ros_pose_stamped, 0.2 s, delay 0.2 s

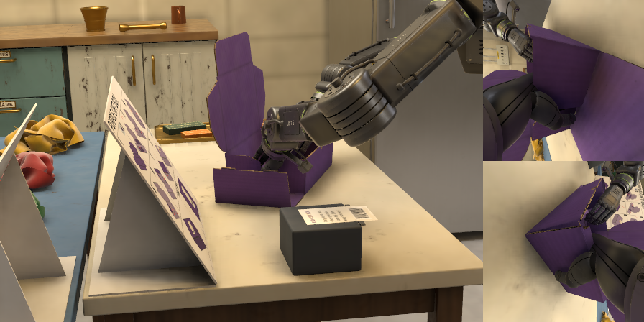R 503 -119 22, 48 -5 -88, -3 100 -7, 18, tips 11 30 103, 17 60 104, 3 61 104, -11 62 102, -23 63 92. L 507 121 25, 62 1 -79, -1 100 0, 22, tips 13 -21 104, 18 -56 105, 4 -55 105, -11 -56 102, -23 -58 92. Base. Camera -104 1609 497, 39 -89 -26, -92 -39 -3
right_pose: {position: {x: 0.5030, y: -0.1189, z: 0.0225}, orientation: {x: -0.023, y: 0.968, z: -0.033, w: 0.247}}
right_gripper: {position: 0.0183}
right_thumb: {thumb_x: 0.0106, thumb_y: 0.0300, thumb_z: 0.1032}
right_index: {index_x: 0.0174, index_y: 0.0604, index_z: 0.1045}
right_middle: {middle_x: 0.0034, middle_y: 0.0612, middle_z: 0.1044}
right_ring: {ring_x: -0.0106, ring_y: 0.0616, ring_z: 0.1024}
right_little: {little_x: -0.0228, little_y: 0.0633, little_z: 0.0915}
left_pose: {position: {x: 0.5075, y: 0.1207, z: 0.0245}, orientation: {x: -0.002, y: 0.945, z: 0.002, w: 0.326}}
left_gripper: {position: 0.0217}
left_thumb: {thumb_x: 0.0127, thumb_y: -0.0212, thumb_z: 0.1043}
left_index: {index_x: 0.0176, index_y: -0.0557, index_z: 0.1054}
left_middle: {middle_x: 0.0038, middle_y: -0.0553, middle_z: 0.1053}
left_ring: {ring_x: -0.0105, ring_y: -0.0559, ring_z: 0.1023}
left_little: {little_x: -0.0231, little_y: -0.0577, little_z: 0.0919}
base: {forward: 0.0000, left: 0.0000, turn_left: 0.000}

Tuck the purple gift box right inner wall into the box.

right_pose: {position: {x: 0.5047, y: -0.1188, z: 0.0168}, orientation: {x: -0.028, y: 0.966, z: -0.021, w: 0.258}}
right_gripper: {position: 0.0074}
right_thumb: {thumb_x: 0.0136, thumb_y: 0.0358, thumb_z: 0.1020}
right_index: {index_x: 0.0176, index_y: 0.0629, index_z: 0.1047}
right_middle: {middle_x: 0.0034, middle_y: 0.0633, middle_z: 0.1048}
right_ring: {ring_x: -0.0107, ring_y: 0.0615, ring_z: 0.1024}
right_little: {little_x: -0.0228, little_y: 0.0632, little_z: 0.0915}
left_pose: {position: {x: 0.5094, y: 0.1204, z: 0.0231}, orientation: {x: -0.001, y: 0.946, z: 0.001, w: 0.325}}
left_gripper: {position: 0.0211}
left_thumb: {thumb_x: 0.0124, thumb_y: -0.0210, thumb_z: 0.1042}
left_index: {index_x: 0.0174, index_y: -0.0555, index_z: 0.1059}
left_middle: {middle_x: 0.0039, middle_y: -0.0550, middle_z: 0.1053}
left_ring: {ring_x: -0.0105, ring_y: -0.0564, ring_z: 0.1021}
left_little: {little_x: -0.0232, little_y: -0.0580, little_z: 0.0922}
base: {forward: -0.0001, left: 0.0000, turn_left: 0.000}
